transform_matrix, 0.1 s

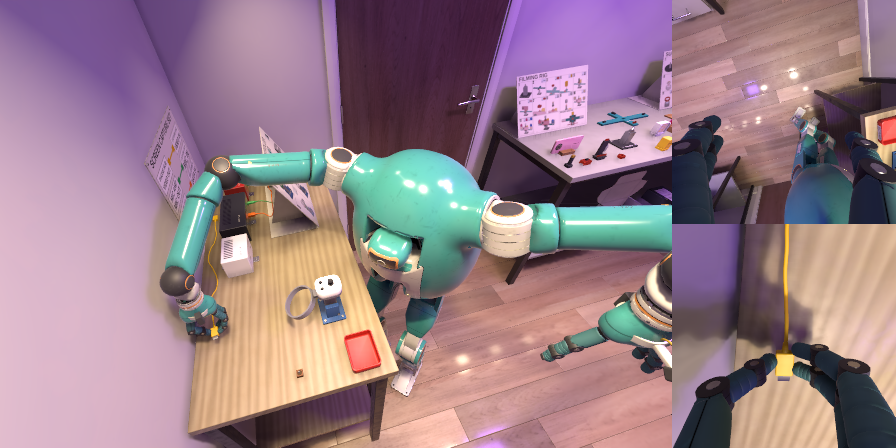R 546 -335 46, 0 1 -100, -91 42 0, 14, tips 0 -16 145, 12 16 146, -12 16 146. L 225 440 295, 0 0 -100, 53 -85 0, 126, tips 0 75 145, 12 -74 147, -12 -74 147. Base. Camera 635 239 837, -55 -47 -69, -59 80 -7
right matrix: -0.420 -0.908 -0.002 0.546 -0.908 0.420 0.006 -0.335 -0.005 0.005 -1.000 0.046; gripper: 0.014; thumb: 0.000 -0.016 0.145; index: 0.012 0.016 0.146; middle: -0.012 0.016 0.146
left matrix: 0.848 0.530 0.000 0.225 0.530 -0.848 -0.003 0.440 -0.002 0.003 -1.000 0.295; gripper: 0.126; thumb: 0.000 0.075 0.145; index: 0.012 -0.074 0.147; middle: -0.012 -0.074 0.147
base: 0.000 0.000 0.000

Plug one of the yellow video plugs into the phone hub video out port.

right matrix: -0.428 -0.904 0.003 0.549 -0.904 0.428 0.019 -0.330 -0.019 0.005 -1.000 0.086; gripper: 0.000; thumb: 0.000 -0.005 0.141; index: 0.012 0.008 0.143; middle: -0.012 0.008 0.143
left matrix: 0.848 0.530 0.000 0.225 0.530 -0.848 -0.003 0.440 -0.002 0.002 -1.000 0.295
